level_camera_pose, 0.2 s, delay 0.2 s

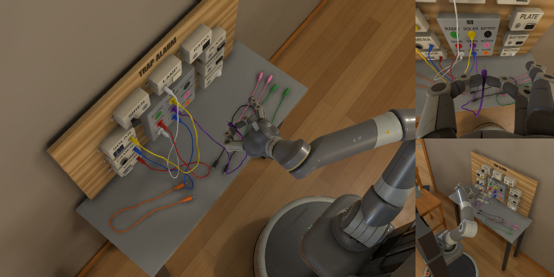R 115 1211 541, -54 60 59, 73 -2 68, 5, tips 0 -16 160, 30 95 176, 0 12 160, -30 103 173. Base. Camera 1490, 2 92 38, 100 -3 0
R529803385446560559573498568005t500500500i500500500m500500500r500500500 B500500500

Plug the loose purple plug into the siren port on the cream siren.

R506787371437558551565504576000t500521485m500471479r500496501
